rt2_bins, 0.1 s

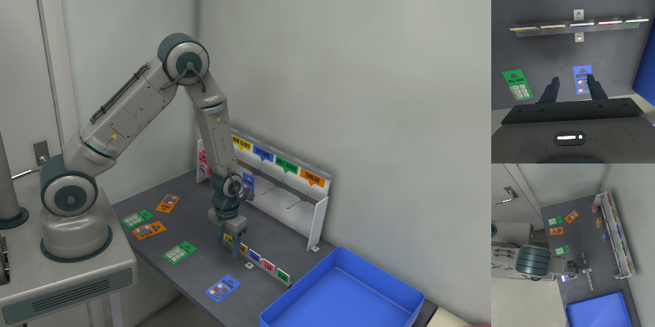R 449 -69 99, 4 -8 -100, 32 -94 9, 55. Base. Camera -15 -847 906, 47 73 -50, 86 -50 8

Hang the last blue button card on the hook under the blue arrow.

0 121 118 122 127 144 128 128 128 128 128
